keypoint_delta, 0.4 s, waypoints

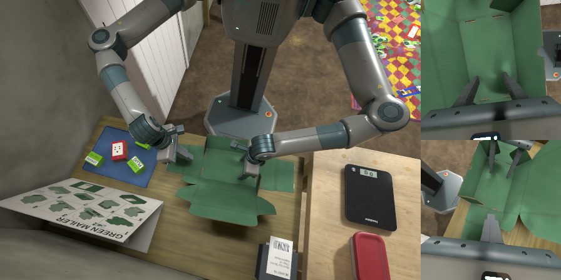R -107 793 295, 40 91 -1, -3 0 -100, 0. L 107 879 272, -16 99 3, 19 0 98, 70. Base. Camera 896, -3 91 42, 100 3 0

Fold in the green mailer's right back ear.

R459508424514495485508496486 L500514503500500504498500496 B500500500
